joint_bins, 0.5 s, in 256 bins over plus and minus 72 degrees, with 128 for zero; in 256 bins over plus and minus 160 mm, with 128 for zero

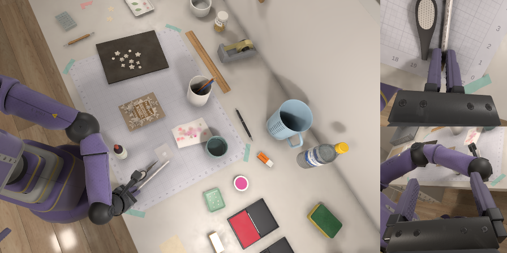R joints 51 47 7 126 -69 79 14, 328 -117 1075, 32 91 -26, 84 -40 -37, 68. L joints 87 5 -98 68 -122 95 127, 457 51 767, 25 44 -86, 87 -48 1, 6. Torso joints 248. Camera 560 30 1627, 0 32 -95, 95 29 10

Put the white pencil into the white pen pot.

128 128 128 128 128 128 128 255 142 137 131 142 136 139 107 17 128
